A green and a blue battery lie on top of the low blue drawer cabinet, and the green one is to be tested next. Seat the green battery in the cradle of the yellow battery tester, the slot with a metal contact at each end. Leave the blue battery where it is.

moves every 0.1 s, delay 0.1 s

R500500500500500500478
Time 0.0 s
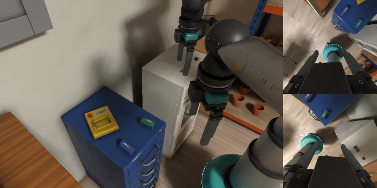C544 R537603393500600501490499600080e587531434 L533597318500600500490500599080e571541262

R496496498500502501500
R490490494500505504500
R481480488499510508500
R472471484499515511500
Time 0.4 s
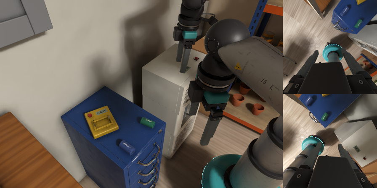C544 R534600391496600501495499600058e587532434 L533597318500600500490500599080e570541262

R466464481500519513500
R462461479502521515500
R461459479503521516500
R462460480504520515500
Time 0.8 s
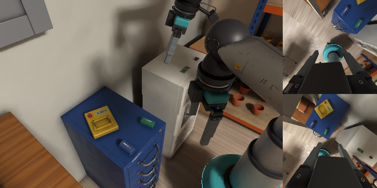C544 R519584383477597506524499597058e580535429 L533597318500600500490500599080e571541262

R468465483504518513500
R475473487504514510500
R485483492503509506500
R494493497
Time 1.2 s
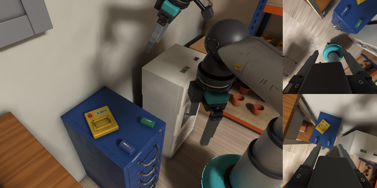C544 R506571377464591519546500589058e568538416 L533597318500600500490500599080e570541262

hold
hold
R500500500
R500501500 L500501500
R500504500500500501500e500503501 L500504500e500504500
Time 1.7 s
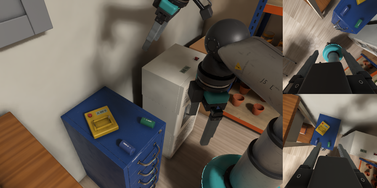C544 R505570376463591520548500588058e566538414 L533597318500600500490500599080e571541262

R500508500e500508501 L500508500e500508500
R500512500e500512500 L500512500e500512500
R500515500e500516500 L500515500e500516500
R500519500e500519500 L500519500e500520500
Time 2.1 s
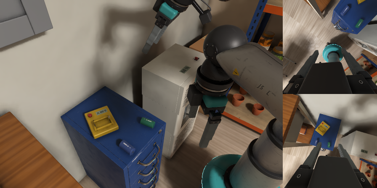C544 R505573376462590520548500588058e566541415 L533600318500600500490500599080e571544262

R500522500e500521500 L500522500e500521500
R500525500e501522500 L500525500e501522500
R500526500e501523500 L500526500e501522500
R500524500e501522500 L500524500e501522500
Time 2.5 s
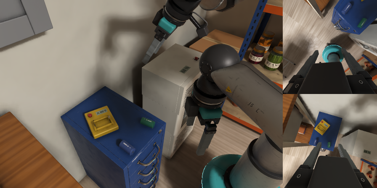C544 R505582376462590520548500588058e567550415 L533609318500600500490500599080e571553262

R500522500e500521500 L499521500e500521500
R500521500e500521500 L500520500e500521500
R500521500e500521500 L500521500e500521500
R500521500e500521499 L500521500e500521500
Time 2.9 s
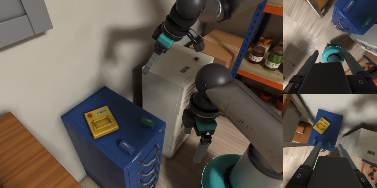C544 R505592376462590520548500588058e567559415 L533619318500600500490500599080e571562262

R500520500e500521499 L500521500e500521500
R500519500e499520500 L500519500e500520500
R500521500e500520500 L500520500e500521500
R500521500e500521500 L500520500e500521500
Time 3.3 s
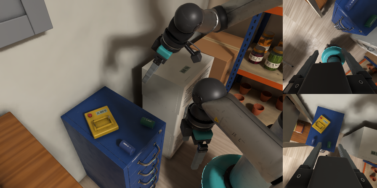C544 R505601376462590520548500588058e567568415 L533628318500600500490500599080e571571262

R501520500e500521500 L500520500e500521500
R500521500e500521500 L500521500e500521500
R500521500e500521500 L500521500e500521500
R500520500e499521500 L500521500e500521500
